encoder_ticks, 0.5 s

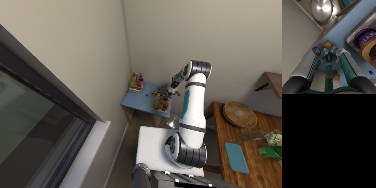R joints 7 60 88 0 32 -79, 632 -71 46, 0 0 -100, 31 95 0, 8, tips 0 -11 147, 11 -3 148, 8 10 146, -7 9 148, -11 -4 148. Torso joints 862. Base. Camera 13 194 945, 55 6 -83, 10 -99 0
2129,2733,3045,2045,2411,1151,8,0,-11,147,11,-3,148,8,10,146,-7,9,148,-11,-4,148,862,0,0,2048

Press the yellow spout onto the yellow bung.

2126,2671,3082,2045,2435,1153,0,0,-2,142,1,0,140,0,0,140,1,-1,140,2,1,141,862,0,0,2048
